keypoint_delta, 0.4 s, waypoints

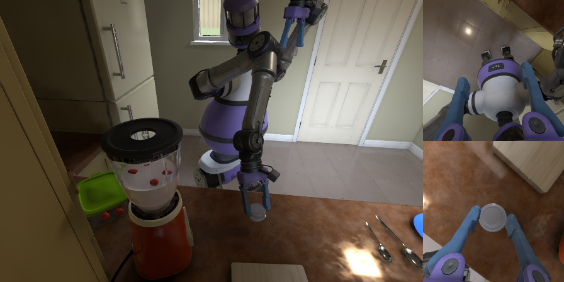R 143 511 467, 16 90 -40, -93 0 -37, 50. L 305 94 889, 0 100 0, -79 0 -62, 100. Camera 585, 0 51 86, 100 0 0

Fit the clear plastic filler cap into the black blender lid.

R485403494485501491500502508 L500500500
